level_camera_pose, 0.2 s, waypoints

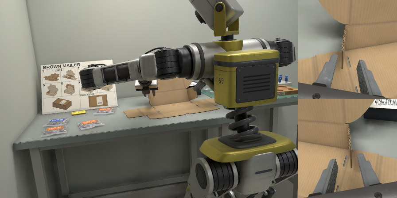R 255 297 1434, -48 68 55, 76 2 64, 37. L -16 296 1355, 11 68 73, 99 -2 -14, 37. Base. Camera 386, -2 23 97, 100 7 0
R564574608452568555576502564037 L496574589511568573599498486037 B500500500

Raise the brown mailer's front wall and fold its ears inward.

R566574607444569545558493581042 L495574586523569568592507462042
